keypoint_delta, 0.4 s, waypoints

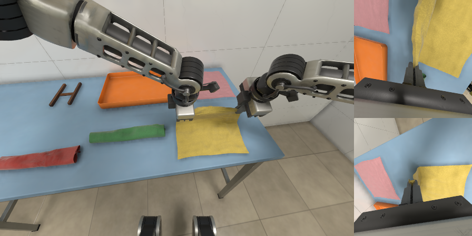R 226 353 351, -6 93 38, 9 38 -92, 2. L 13 351 333, -5 93 37, 8 37 -92, 2. Base. Head 0 49. Camera 443, 0 75 66, 100 0 0

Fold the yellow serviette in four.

R508527416494472542494485538 L509527416493485539493473542 B500500500 E500500
